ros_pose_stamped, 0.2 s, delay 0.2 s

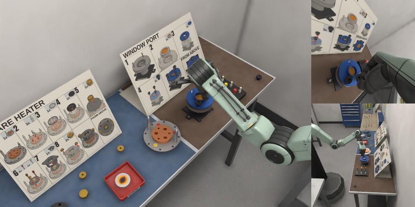R 663 96 1023, -16 -17 -97, 72 -69 0, 7, tips 20 37 148, 21 73 150, 9 54 75, -13 52 68. Camera 90 686 1899, 55 -34 -76, -53 -85 0
pose: {position: {x: 0.6630, y: 0.0965, z: 1.0232}, orientation: {x: 0.913, y: 0.390, z: -0.109, w: 0.048}}
gripper: {position: 0.0071}
thumb: {thumb_x: 0.0203, thumb_y: 0.0373, thumb_z: 0.1482}
index: {index_x: 0.0210, index_y: 0.0731, index_z: 0.1499}
middle: {middle_x: 0.0086, middle_y: 0.0540, middle_z: 0.0755}
ring: {ring_x: -0.0134, ring_y: 0.0518, ring_z: 0.0676}

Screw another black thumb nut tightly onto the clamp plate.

pose: {position: {x: 0.6328, y: 0.1207, z: 1.0211}, orientation: {x: 0.901, y: 0.434, z: -0.012, w: 0.003}}
gripper: {position: 0.0000}
thumb: {thumb_x: 0.0219, thumb_y: 0.0509, thumb_z: 0.1444}
index: {index_x: 0.0239, index_y: 0.0588, index_z: 0.1452}
middle: {middle_x: 0.0085, middle_y: 0.0536, middle_z: 0.0759}
ring: {ring_x: -0.0133, ring_y: 0.0518, ring_z: 0.0676}
